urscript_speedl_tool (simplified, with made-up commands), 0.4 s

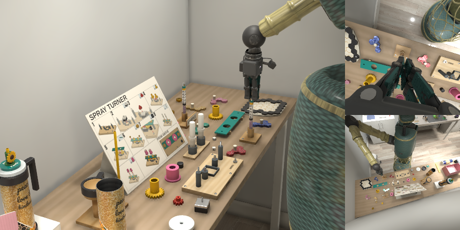R 290 730 1777, 1 100 0, -46 1 -89, 6. Base. Camera 926, -1 41 91, 100 3 0

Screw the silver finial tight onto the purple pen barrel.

speedl(in_tool([-0.001, 0.000, 0.000, -0.02, -0.01, 0.68]), a=5)
rq_move(255)
set_base([0.000, 0.000, 0.000])
